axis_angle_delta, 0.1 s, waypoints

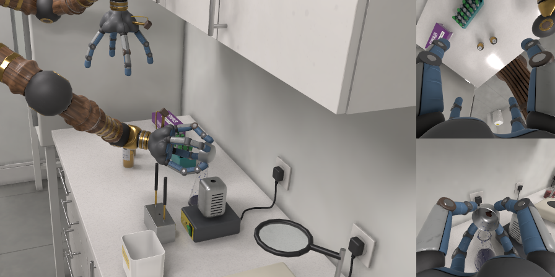R 860 -416 194, 83 -55 -8, -43 -55 -72, 61, tips 0 -40 179, 41 0 179, 0 41 179, -40 0 178. L 692 -22 380, 0 0 -100, 0 -100 0, 195, tips 0 110 179, 110 0 179, 0 -110 179, -110 0 179. Camera 278 -1676 904, 38 82 -43, 92 -40 6

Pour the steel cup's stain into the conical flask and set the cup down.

right position: -0.1 0.0 0.8; rotation: 0.74 0.67 0.00 8.6; gripper: 4.7; thumb: 0.0 0.3 -0.1; index: -0.6 0.2 -0.2; middle: 0.1 -0.7 -0.2; ring: 0.4 0.0 -0.1
left position: 0.0 0.0 0.0; rotation: -0.47 -0.88 -0.02 0.1
